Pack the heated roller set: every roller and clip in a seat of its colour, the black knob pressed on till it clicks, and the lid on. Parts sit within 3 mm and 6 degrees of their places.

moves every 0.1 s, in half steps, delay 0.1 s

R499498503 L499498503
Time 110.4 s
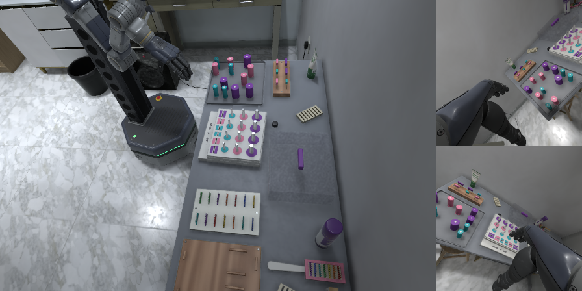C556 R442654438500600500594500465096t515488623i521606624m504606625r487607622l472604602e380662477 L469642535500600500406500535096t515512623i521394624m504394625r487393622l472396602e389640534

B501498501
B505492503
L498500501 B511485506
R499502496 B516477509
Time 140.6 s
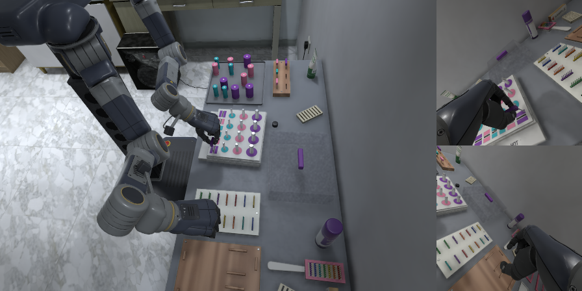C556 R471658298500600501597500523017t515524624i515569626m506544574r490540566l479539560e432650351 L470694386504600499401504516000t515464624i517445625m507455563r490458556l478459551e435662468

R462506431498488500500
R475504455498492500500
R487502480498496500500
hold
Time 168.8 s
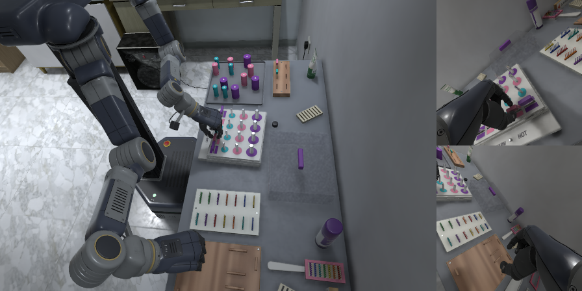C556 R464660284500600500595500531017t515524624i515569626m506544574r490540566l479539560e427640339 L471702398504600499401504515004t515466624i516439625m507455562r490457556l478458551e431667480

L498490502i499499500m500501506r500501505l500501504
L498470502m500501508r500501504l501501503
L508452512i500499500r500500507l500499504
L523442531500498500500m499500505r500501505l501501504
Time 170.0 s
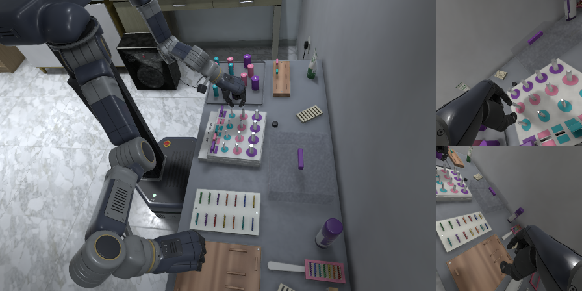C556 R464660284500600500595500531017t515524624i515569626m506544574r490540566l479539560e427640339 L495692428504600499401504513007t515469624i515437625m507457574r490460566l479461559e427671493

L562508582500498500500
L562508582
L560510582
L560508582500498498500
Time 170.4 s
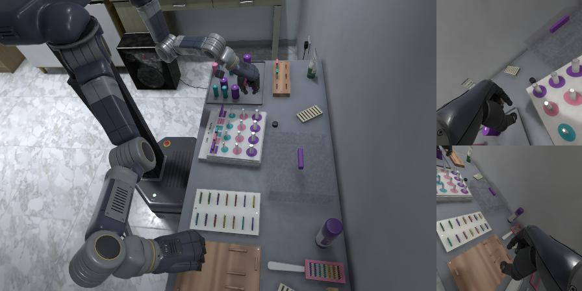C556 R464660284500600500595500531017t515524624i515569626m506544574r490540566l479539560e427640339 L510694446504600499401504512007t515469624i515437625m507457574r490460566l479461559e425672497

L562508582
L562508582500498500500
L562506582500498500500e530494513
L562506582
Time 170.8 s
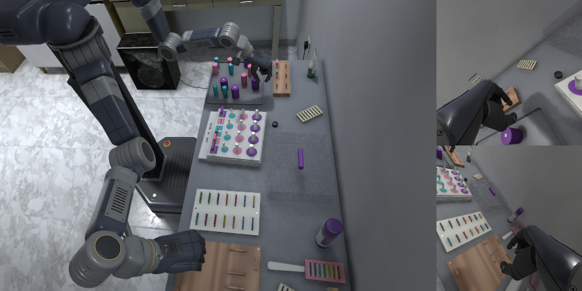C556 R464660284500600500595500531017t515524624i515569626m506544574r490540566l479539560e427640339 L524696464504600499401504511007t515469624i515437625m507457574r490460566l479461559e427671498

L560508582500498498500
L560508580
L550510567500498500500
L533514545500498500500
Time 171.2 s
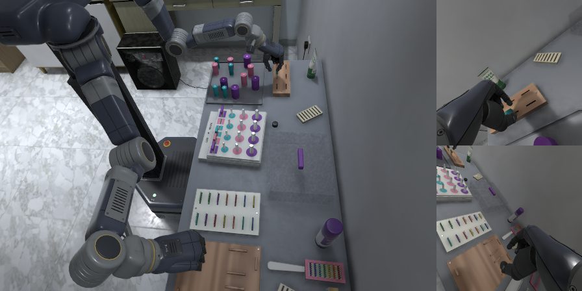C556 R464660284500600500595500531017t515524624i515569626m506544574r490540566l479539560e427640339 L537698481504600499401504510007t515469624i515437625m507457574r490460566l479461559e435669501

L515512524
L506506512
hold
hold
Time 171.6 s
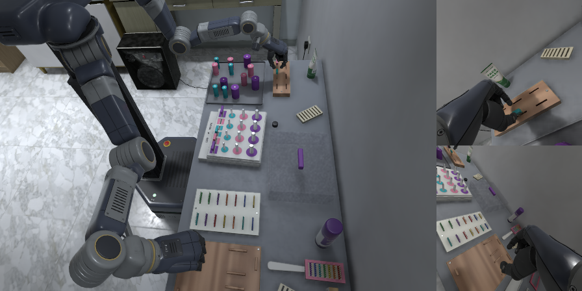C556 R463660284500600500595500531017t515524624i515569626m506544574r490540566l479539560e427640339 L541701486504600499401504509007t515469624i515437625m507457574r490460566l479461559e438668502

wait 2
L498508502
L498516504
L496522504
L498522502
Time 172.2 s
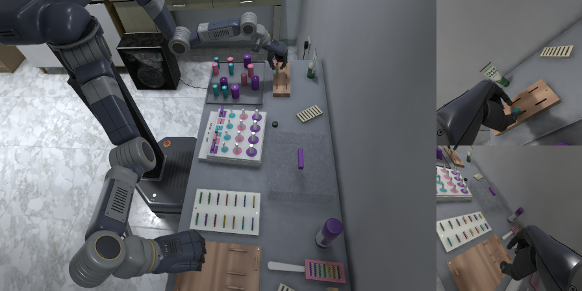C556 R464660284500600500595500531017t515524624i515569626m506544574r490540566l479539560e427640339 L541703486504600499401504509007t515469624i515437625m507457574r490460566l479461559e438668502

L498516502
L498508500
L498504502
hold
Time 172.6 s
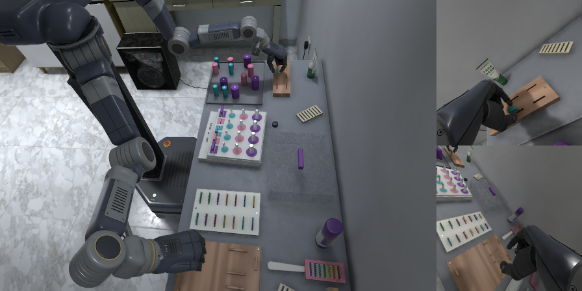C556 R464660284500600500595500531017t515524624i515569626m506544574r490540566l479539560e427640339 L541706486504600499401504509007t515469624i515437625m507457574r490460566l479461559e437669502

hold
hold
Lt500496500i500504500
hold
Lt500496500i500504500
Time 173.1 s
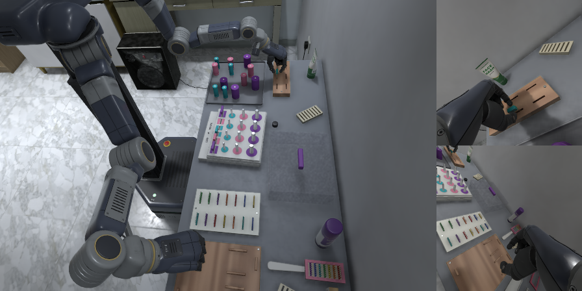C556 R464660284500600500595500531017t515524624i515569626m506544574r490540566l479539560e427640339 L541707486504600499401504509004t515467624i515439625m507457574r490460566l479461559e437669502

Lt500496500i500505500
Lt500496500
Lt500496500i500505500
Lt501497499i501504499
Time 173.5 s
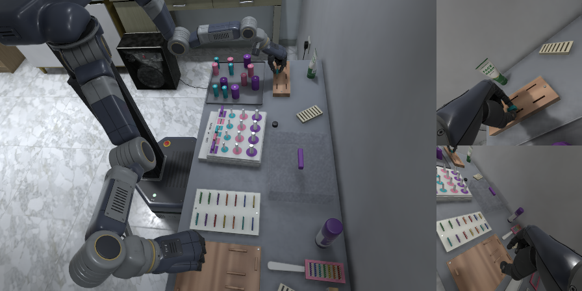C556 R464660284500600500595500531017t515524624i515569626m506544574r490540566l479539560e427640339 L541707486504600499401504509000t515464625i516442626m507457574r490460566l479461559e437669502

Lt501493497i501508497m500500498r500500498l500499498
Lt501489496i502511495m500500497r500500497l501500497
Lt501489496m500500497
L498488502t501488496i502511496m500500497r500500497l501500497
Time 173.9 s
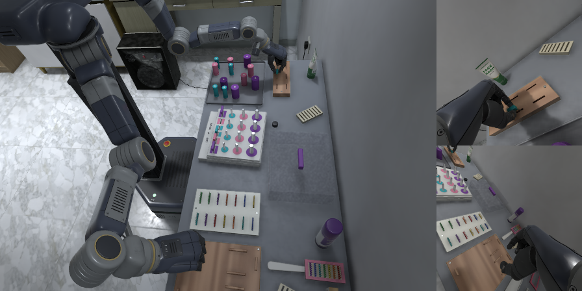C556 R464660284500600500595500531017t515524624i515569626m506544574r490540566l479539560e427640339 L541707486504600499401504509000t515463624i516444625m507457572r490460564l479461557e437669502

L498468502m500500497r500500497
L496442498m500500497l500500498
L492418494m500500497r500500497l500500498
L479416479
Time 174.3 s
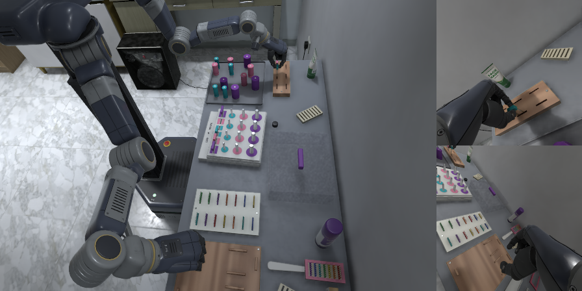C556 R464660284500600500595500531017t515524624i515569626m506544574r490540566l479539560e427640339 L540698485504600499401504509000t515463624i516444625m507457568r490460561l479461555e438668502

L459430459m500500497r500499497l500499498
L443454441500502500500
L436478430m500500497r500499498
L432492426500502502500m500499498l500499499
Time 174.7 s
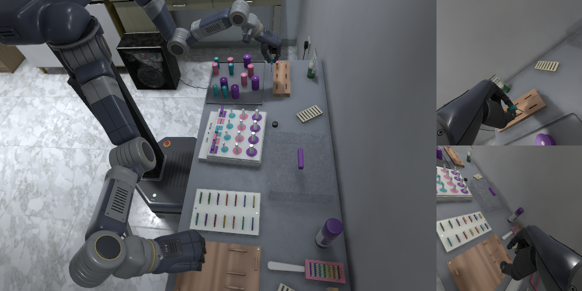C556 R464660284500600500595500531017t515524624i515569626m506544574r490540566l479539560e427640339 L531684475505600500401505510000t515463624i516444625m507456565r490459558l479460552e437669501

L430496426500502502500
L430496426m500499499r499499499l500499499
L432496426500502500500
L432496426
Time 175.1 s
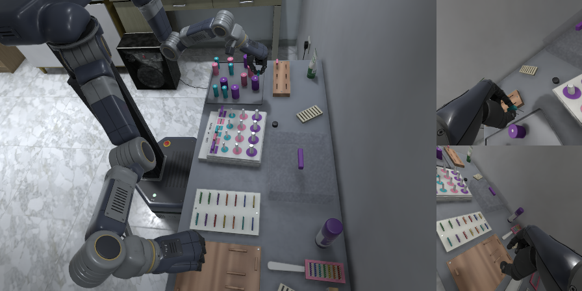C556 R464660284500600500595500531017t515524624i515569626m506544574r490540566l479539560e427640339 L516683458505600500401505511000t515463624i516444625m507455563r490458557l478459551e430671498

L430496424498502500500r500499499
L430496424498504500500
L432498426
L432496426500502502500
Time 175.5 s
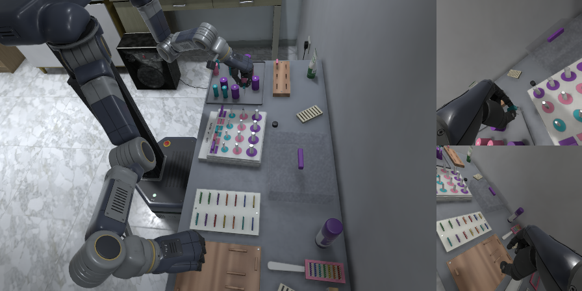C556 R464660284500600500595500531017t515524624i515569626m506544574r490540566l479539560e427640339 L501683441505600499401505513000t515463624i516444625m507455563r490458556l478459551e427671497

L432494426
L430496426500502500500
L430498426
L436514432500502502500
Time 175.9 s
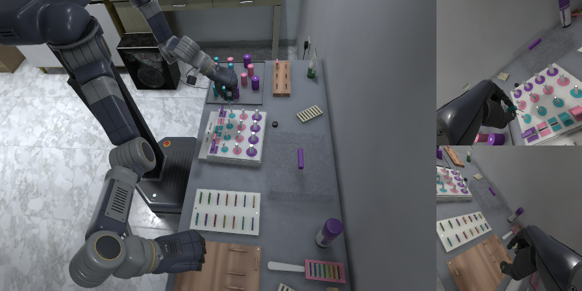C556 R464660284500600500595500531017t515524624i515569626m506544574r490540566l479539560e427640339 L486682424505600499401505514000t515463624i516444625m507455563r490458556l478459551e429671492

L447540445
L463554463500502500500
L482548484
L494532498
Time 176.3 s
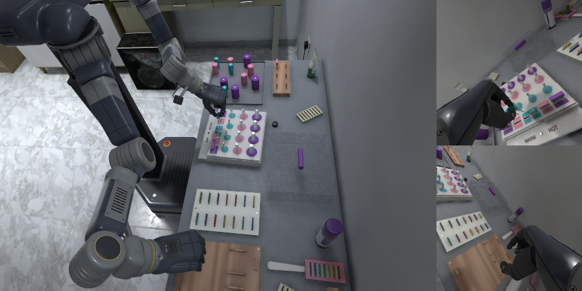C556 R464660284500600500595500531017t515524624i515569626m506544574r490540566l479539560e427640339 L476691413505600500401505515000t515463624i516444625m507455563r490458556l478459551e429670488

L498514504
L500502502498500500500
L500500502t503489496
hold
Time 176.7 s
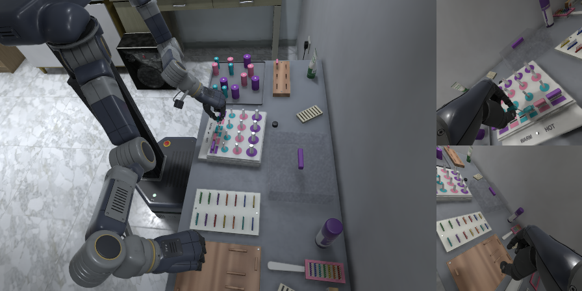C556 R464660284500600500595500531017t515524624i515569626m506544574r490540566l479539560e427640339 L476694413504600499401505515000t515463624i516444625m507455563r490458556l478459551e428670489

hold
L498498502
hold
hold
L498500504
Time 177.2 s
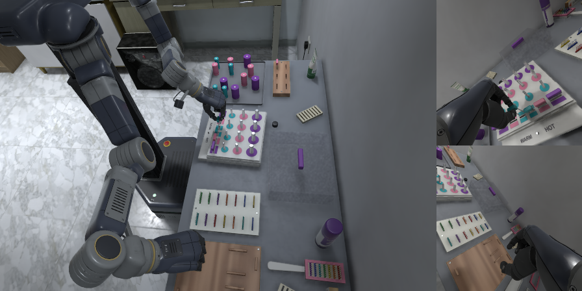C556 R464660284500600500595500531017t515524624i515569626m506544574r490540566l479539560e427640339 L476694413504600499401505515000t516463624i516444625m507455563r490458556l478459551e428671490

L496502506
L494504508
L494506508
L496506506t501489497
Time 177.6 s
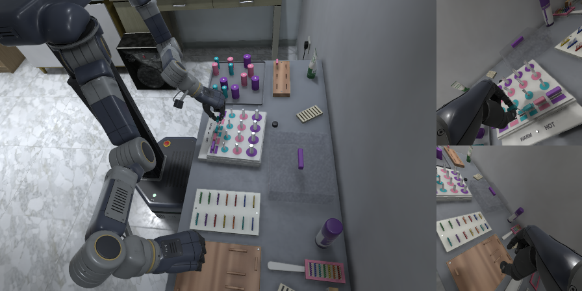C556 R464660284500600500595500531017t515524624i515569626m506544574r490540566l479539560e427640339 L475695414504600499401504515000t516463624i516444625m507455563r490458556l478459551e427671490

L498504502
L498506502
L498508502
L498508502
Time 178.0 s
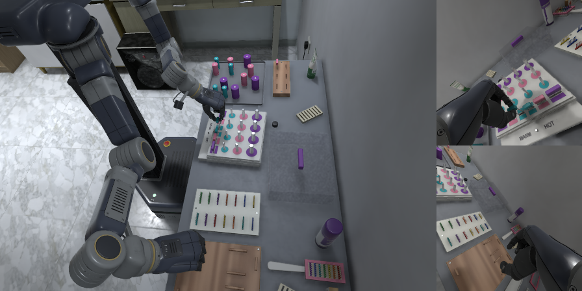C556 R464660284500600500595500531017t515524624i515569626m506544574r490540566l479539560e427640339 L475696414504600499401505515000t516463624i516444625m507455563r490458556l478459551e426671491

L498508502
L498506502
hold
hold
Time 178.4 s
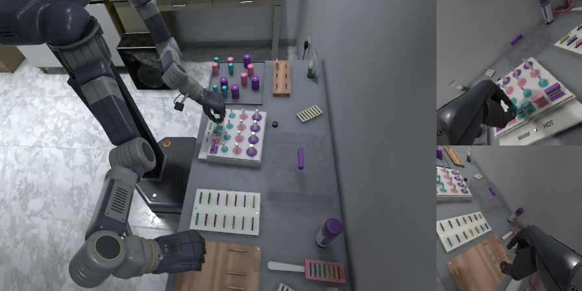C556 R464660284500600500595500531017t515524624i515569626m506544574r490540566l479539560e427640339 L475698414504600499401505515000t516463624i516444625m507455563r490458556l478459551e425671492

L498500502
L498504502
L498508502
L498510502
L500510502
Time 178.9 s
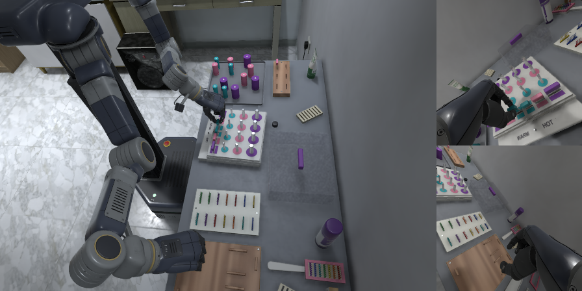C556 R464660284500600500595500531017t515524624i515569626m506544574r490540566l479539560e427640339 L475699414504600499401504515000t516463624i516444625m507455563r490458556l478459551e425671492

L500510502
L498510502
L498508502
hold
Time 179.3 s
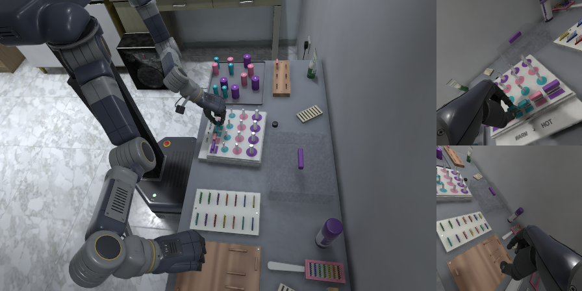C556 R464660284500600500595500531017t515524624i515569626m506544574r490540566l479539560e427640339 L475702414504600499401504515000t516463624i516444625m507455563r490458556l478459551e425671492

hold
Lt500490497i501509497
Lt500496499i500504499
Lt500501500i500499500
Lt501502500i500498500
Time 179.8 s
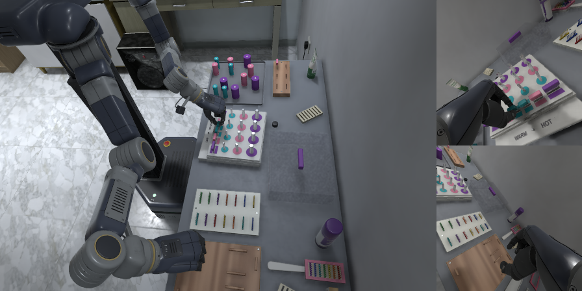C556 R464660284500600500595500531017t515524624i515569626m506544574r490540566l479539560e427640339 L475702414504600499401504515000t515463624i516443625m507455563r490458556l478459551e424672492

Lt501503500i500497500
Lt501504500i500496500
Lt500504500m500500501r500500501
Lm500499504r500502503l501502503
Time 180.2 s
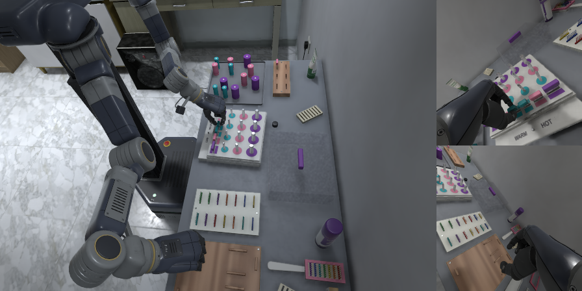C556 R464660284500600500595500531017t515524624i515569626m506544574r490540566l479539560e427640339 L475702414504600499401505515004t516466624i516440626m507455563r490458556l478459551e424672492

Li499499500m500500505r500502506l500502505
Li499499500m499501508r500501504l500501504
L498498502r500500503l500500502
L498482502m500500502r500500502l501500502
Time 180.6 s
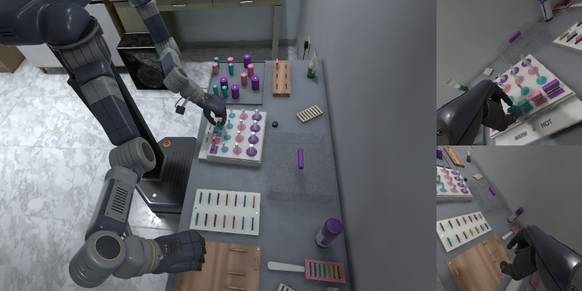C556 R464660284500600500595500531017t515524624i515569626m506544574r490540566l479539560e427640339 L475702414504600499401505515007t516469624i515437626m507455568r490460561l478461555e425672492

L500462504m500500502
L511446520m500500502r500500502
L527440539r500500502l500500502
L543458559500498500500m500500502r500500502
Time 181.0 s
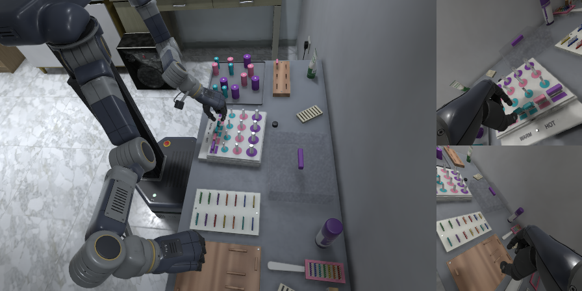C556 R464660284500600500595500531017t515524624i515569626m506544574r490540566l479539560e427640339 L476695415505600499401505515007t516469624i515437626m506456572r490459563l479461557e426671492

L554486575r500500502l500500502
L560502584
L562506584500498500500
L562506582
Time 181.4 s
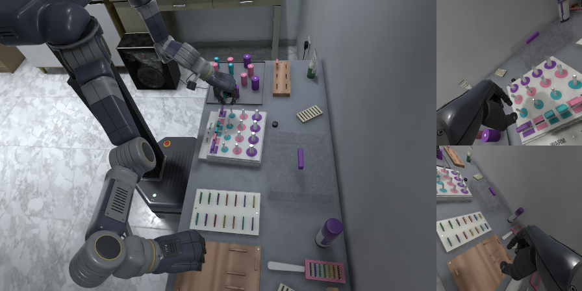C556 R464660284500600500595500531017t515524624i515569626m506544574r490540566l479539560e427640339 L487690430504600499401504515007t516469624i515437626m506456574r490459565l478461559e422672497

L560506582
L560506582500498498500
L560506582
L560506584500498500500
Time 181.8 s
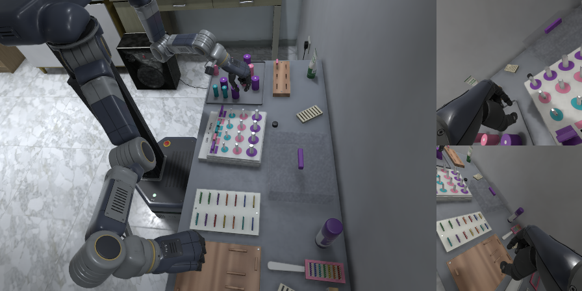C556 R464660284500600500595500531017t515524624i515569626m506544574r490540566l479539560e427640339 L501692448504600499401504513007t516469624i515437626m506456574r490459566l479461559e418673500

L562506584500498500500
L562506582
L560508582502496498500
L560508582
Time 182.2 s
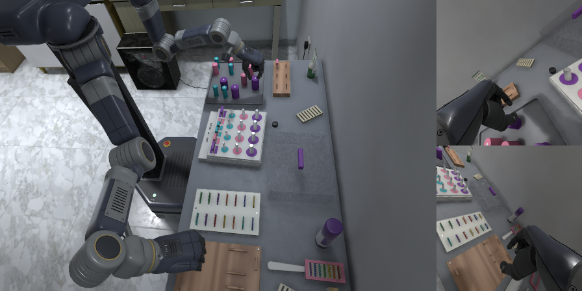C556 R464660284500600500595500531017t515524624i515569626m506544574r490540566l479539560e427640339 L515693466504600499401504512007t516469624i515437626m506456574r490459566l479461559e421673500

L560508582500498500500
L560510582
L560512582500498498500
L558512582
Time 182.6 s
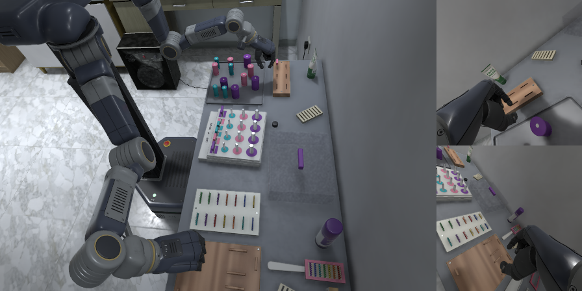C556 R464660284500600500595500531017t515524624i515569626m506544574r490540566l479539560e427640339 L529696484504600499401504511007t516469624i515437626m506456574r490459566l479461559e429671501

L556512577500498500500e547484521
L543514559
L525518537
L510514516
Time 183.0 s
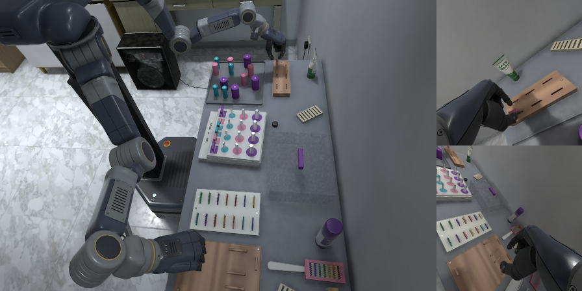C556 R464660284500600500595500531017t515524624i515569626m506544574r490540566l479539560e427640339 L541699500504600499401504509007t516469624i515437626m506456574r490459566l479461559e438668504

L502504506
hold
hold
L498500502
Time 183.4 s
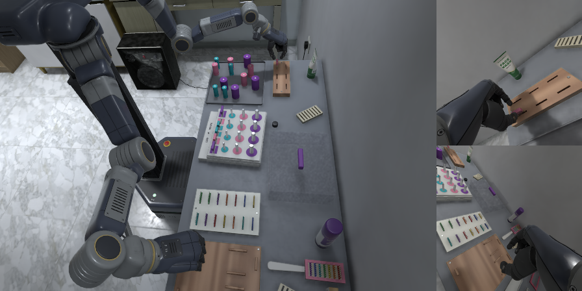C556 R464660284500600500595500531017t515524624i515569626m506544574r490540566l479539560e427640339 L543701502504600500401504509007t516469624i515437626m506456574r490459566l479461559e439667505

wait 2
L498508502
L498516502
L498522502
L498524502
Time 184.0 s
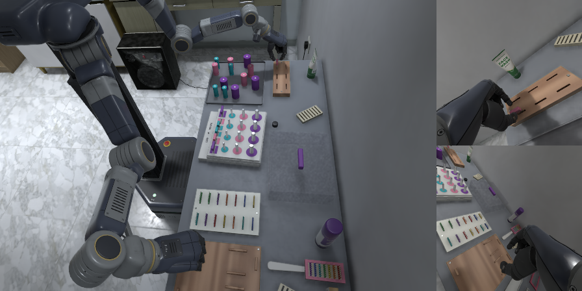C556 R464660284500600500595500531017t515524624i515569626m506544574r490540566l479539560e427640339 L543703502504600500401504509007t516469624i515437626m506456574r490459566l479461559e439668505

L498518502
L498508502
hold
L498500502
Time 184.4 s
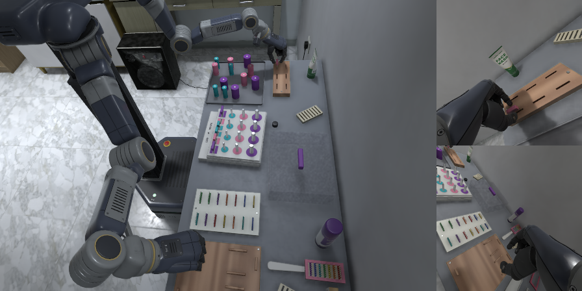C556 R464660284500600500595500531017t515524624i515569626m506544574r490540566l479539560e427640339 L543707502504600500401504509007t516469624i515437626m506456574r490459566l479461559e438668505

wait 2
Lt500495500i501506500
hold
Li501506500
Lt499496500i500506500
Lt499499500i500502500
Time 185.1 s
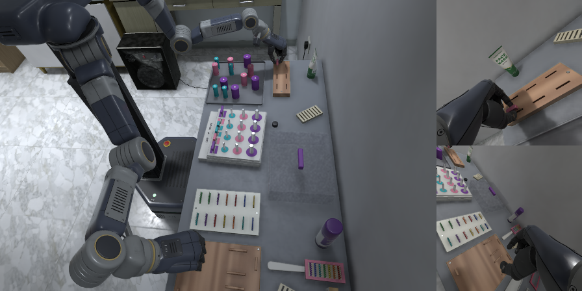C556 R464660284500600500595500531017t515524624i515569626m506544574r490540566l479539560e427640339 L543707502504600500401504509001t516465624i516442626m506456574r490459566l479461559e438668505

Lt500496499i501505498m500500499
Lt501491497i502509496m500500497r500500497l500500498
Lt501488495i502511495l501500497
L498488502t501489496m500500497r500500497
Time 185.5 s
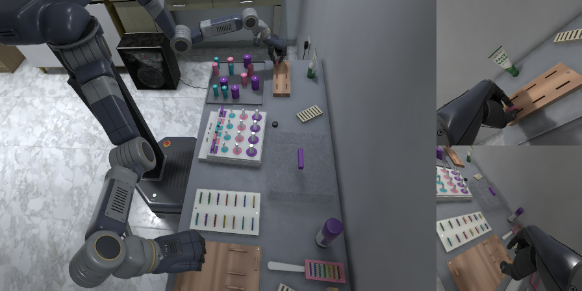C556 R464660284500600500595500531017t515524624i515569626m506544574r490540566l479539560e427640339 L543707502504600500401504509000t515464625i516444626m506456573r490459565l478461559e438668505

L498468502t501489496i501512496m500500497r500500497l501499497
L496442500m500500497r500500497
L494418496m500500497l500500498
L484410482m500500497r500500497l500500498
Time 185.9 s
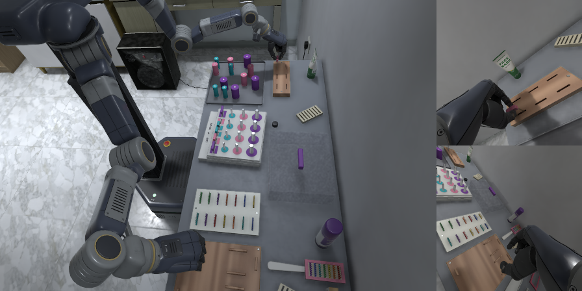C556 R464660284500600500595500531017t515524624i515569626m506544574r490540566l479539560e427640339 L543700502504600500401504509000t515463624i516444625m506456569r490459561l479460555e439668505

L467420461
L451442445i502511496m500500497r500499497l500499498
L440466432500502500500
L436482424
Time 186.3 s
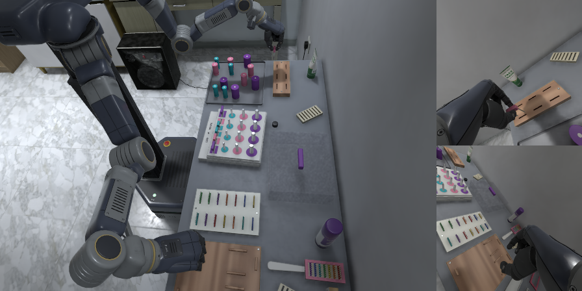C556 R464660284500600500595500531017t515524624i515569626m506544574r490540566l479539560e427640339 L536683494504600500401504509000t515463624i516444626m507456566r490459558l479460553e439668503

L434490422498502500500m500499497r499499499l500499499
L434492422
L434494422500502502500
L436492422
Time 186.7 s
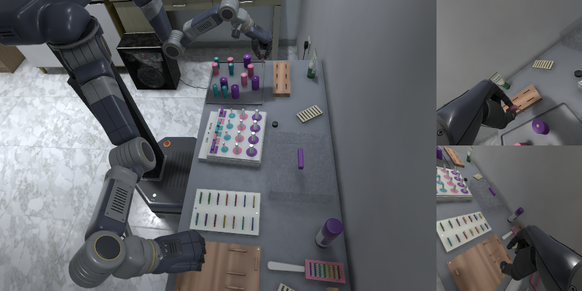C556 R463660284500600500595500531017t515524624i515569626m506544574r490540566l479539560e427640339 L522680476505600499401505510000t515463624i516444626m507455563r490458557l478458552e430671500

L434492422500502500500
L434494422500504500500
L434492422t502489497r500499499l500500499
L434492422
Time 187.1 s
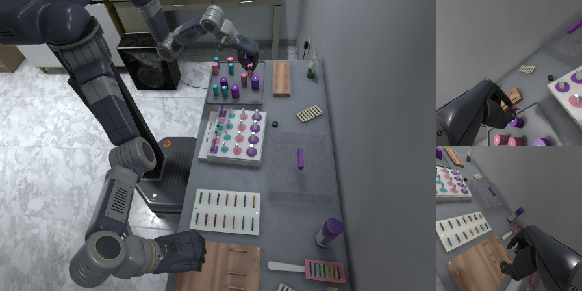C556 R464660284500600500595500531017t515524624i515569626m506544574r490540566l479539560e427640339 L508678458505600500401505512000t515463624i516444626m507455563r490458557l478458551e425672499

L434492422498502502500
L436494422
L436492424500502500500
L436500424500502500500
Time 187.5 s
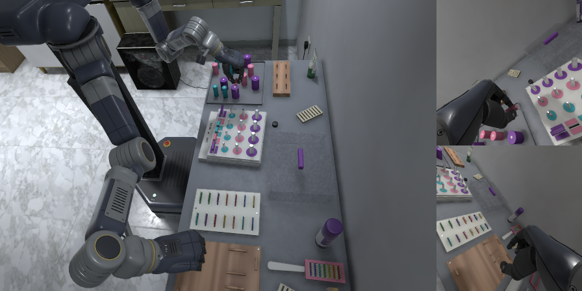C556 R464660284500600500595500531017t515524624i515569626m506544574r490540566l479539560e427640339 L493677441504600499401505513000t516463624i516444626m507455563r490457556l478458551e426672496

L436514426
L446538437500502500500
L461566455
L477572475498502502500
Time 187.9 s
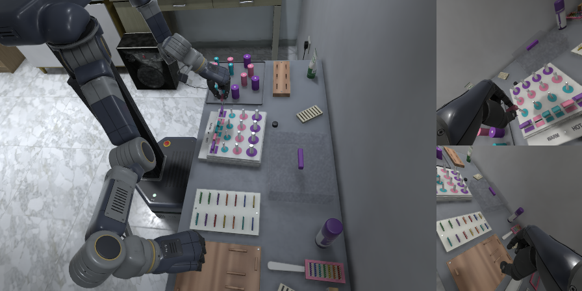C556 R464660284500600500595500531017t515524624i515569626m506544574r490540566l479539560e427640339 L480681424505600500401505515000t516463624i516444626m507455563r490457556l478458551e427671492

L488558492
L496534500
L498514504
L500502502500500498500
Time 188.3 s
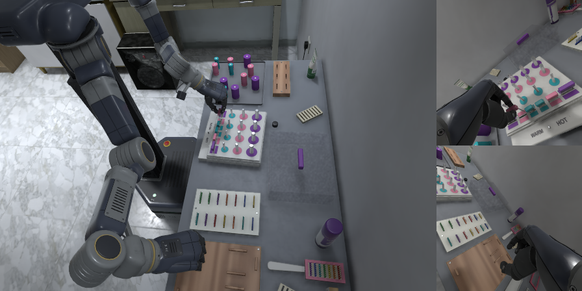C556 R464660284500600500595500531017t515524624i515569626m506544574r490540566l479539560e427640339 L477693421504600499401504515000t516463624i516444626m507455563r490457556l478458551e423672495

hold
hold
hold
L496500504
L494504506
